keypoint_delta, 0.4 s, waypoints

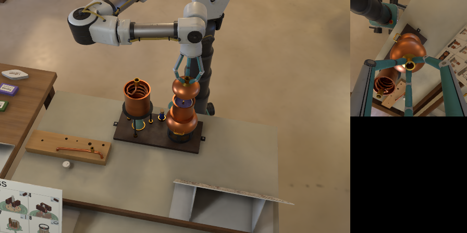R 103 986 956, -1 100 0, -6 0 -100, 16, tips 0 -12 197, 14 8 199, -14 8 199. Base. Camera 1365, 4 79 61, 100 -6 0

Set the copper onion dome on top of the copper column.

R496532509505502494504496475t500521492i463484482m537484482 B500500500
